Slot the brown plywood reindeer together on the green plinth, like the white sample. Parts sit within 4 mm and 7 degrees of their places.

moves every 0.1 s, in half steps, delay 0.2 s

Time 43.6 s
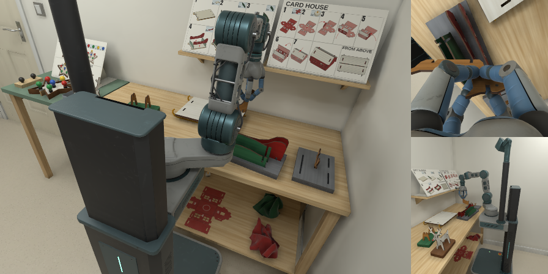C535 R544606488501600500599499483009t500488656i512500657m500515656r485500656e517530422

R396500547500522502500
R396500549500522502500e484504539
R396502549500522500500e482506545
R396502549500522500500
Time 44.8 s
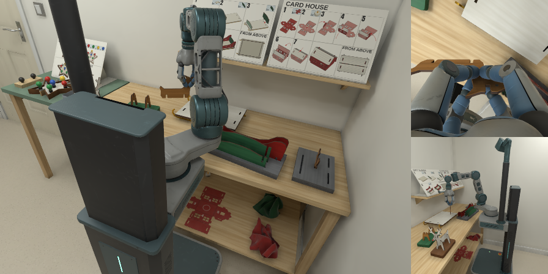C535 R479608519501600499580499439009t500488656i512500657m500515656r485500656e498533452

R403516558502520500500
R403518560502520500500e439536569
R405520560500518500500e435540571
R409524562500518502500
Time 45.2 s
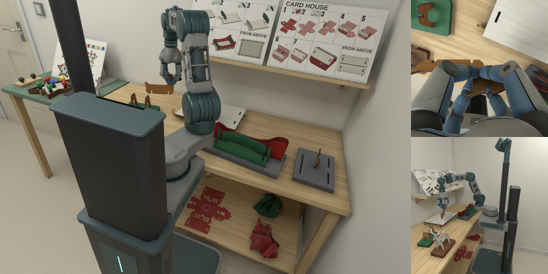C535 R458611532500600499570499428009t500488656i512500657m500515656r485500656e485537466

R413526560502516502500
R422528554502514500500e424526551
R436530547502512500500e424512539
R453534534502510500500e439504525
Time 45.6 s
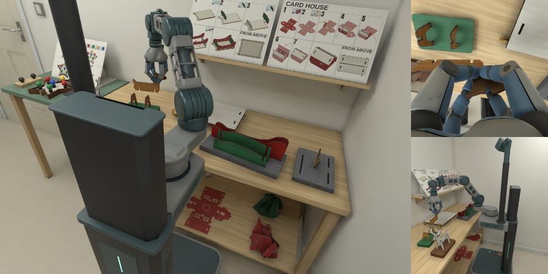C535 R439615545500600498560499420009t500487656i512500657m500515656r485500656e471546481

R475532519502506500500e460502512
R494518506e482498503
hold
hold
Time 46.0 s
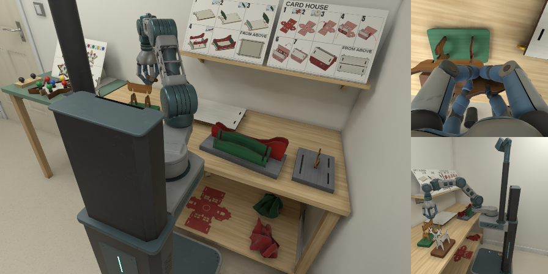C535 R428622552500600498554499416009t500487656i512500657m500515656r485500656e458548488

hold
hold
R500502500
R500504500502502502500
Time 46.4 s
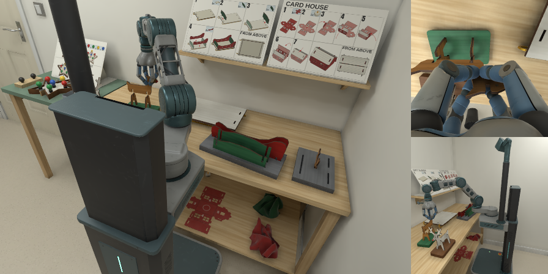C535 R428623552500600499554499416009t500487656i512500657m500515656r485500656e457548487

R500506500t500508496i483500490
R500506500
R498510500
R500510500
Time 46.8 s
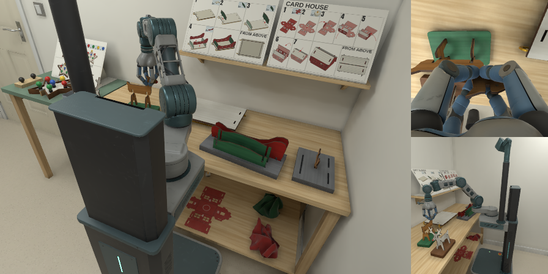C535 R428624552499600500553500415009t500487656i512500657m500515656r485500656e458547487

R500510500
R500510500
R500510500
R500510500
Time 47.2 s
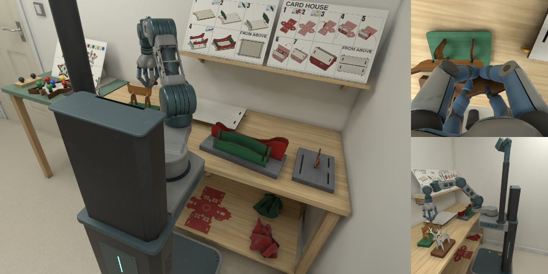C535 R428626552499600500553500415009t500487656i512500657m500515656r485500656e458548488

R502510498
R500512498
R500512500
R500510500
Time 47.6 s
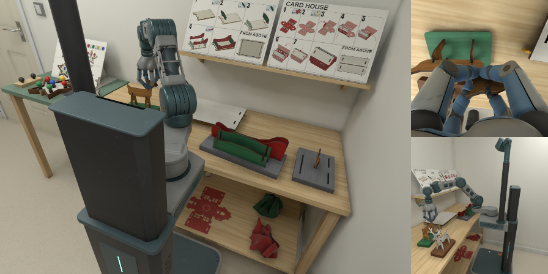C535 R428628552499600500553500415009t500487656i512500657m500515656r485500656e458548488

R500510500
R500510500
R500510500
R500510500
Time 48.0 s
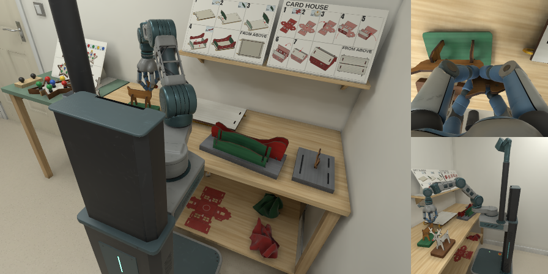C535 R428631552499600500553500415009t500487656i512500657m500515656r485500656e457549488

R500510500
R502510500
R502510500
R500510500t500507496i485500491m499486492r515500491
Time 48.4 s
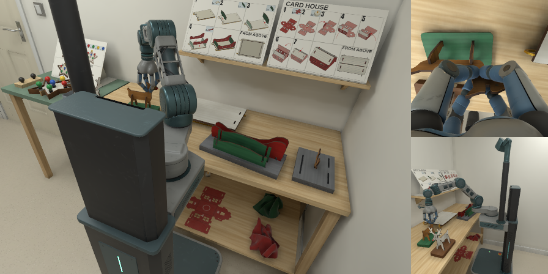C535 R428633552499600500553500415009t500487656i512500657m500515656r485500656e457549489

R500508500t500503499i493500497m500493497r507500497
Rt500499500i501500500m500501500r499500500
Rt500497500i503500500m500503500r497500500
R500502500t500496500i504500500m500504500r496500500
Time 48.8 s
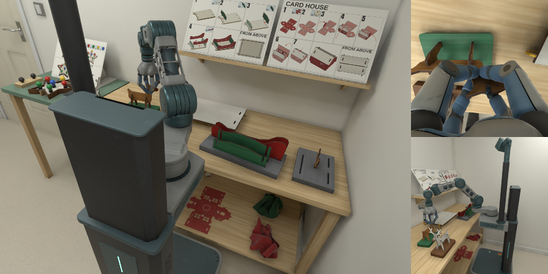C535 R428635552499600500553501415010t500487657i513500657m500516657r485500657e457550489

Rt500489500i512500500m500510500r489500500
Rt500488500i514500499m500511500r488500500
Rt500492501i509500500m500506501r494500501
Rt500498501i503500501
